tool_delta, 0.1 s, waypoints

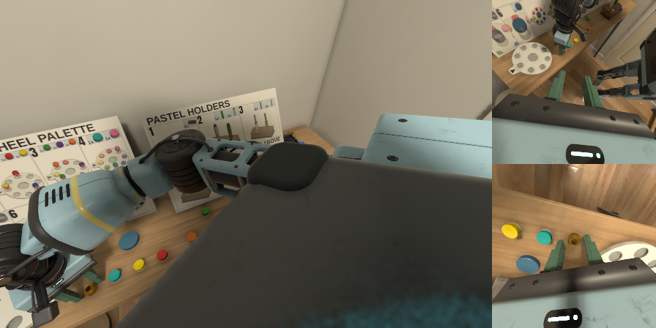R -372 522 107, 0 100 -1, -62 -1 -79, 36. L -447 298 -125, 39 63 67, 87 -2 -49, 34. Base. Head -54 46. Camera 547, 0 72 70, 100 0 0

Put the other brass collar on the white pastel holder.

R500500508500500501500 L501499500500501501500 B500501500 E503500
